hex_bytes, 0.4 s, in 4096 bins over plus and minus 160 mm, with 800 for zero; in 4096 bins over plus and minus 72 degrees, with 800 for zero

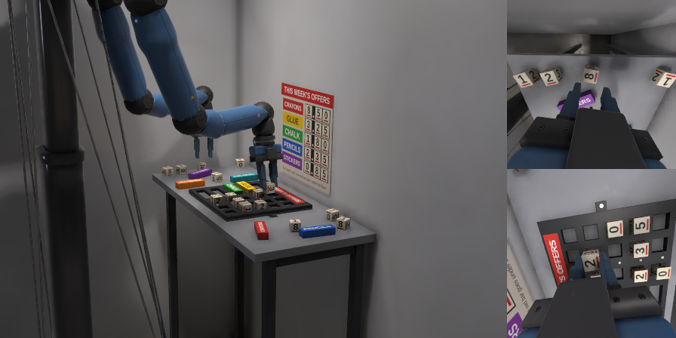R 51 588 2100, 10 98 -19, -89 0 -46, 29. L -185 595 2527, 0 100 0, 96 0 27, 39. Base. Camera 663, 0 25 97, 100 -1 0

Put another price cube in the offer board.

7B58148E37FC80B81CBE68A47D08B9800800800958800800800
